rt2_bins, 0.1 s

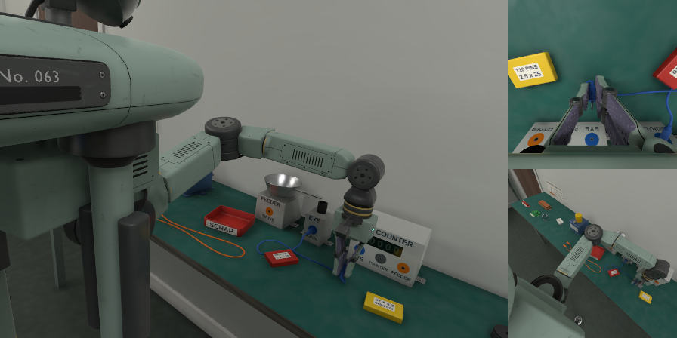R 550 -391 41, 1 0 -100, 27 96 0, 11. Base. Camera -141 -387 472, 89 33 -31, 38 -92 11

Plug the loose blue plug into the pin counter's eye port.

0 133 127 124 128 128 128 255 128 128 128
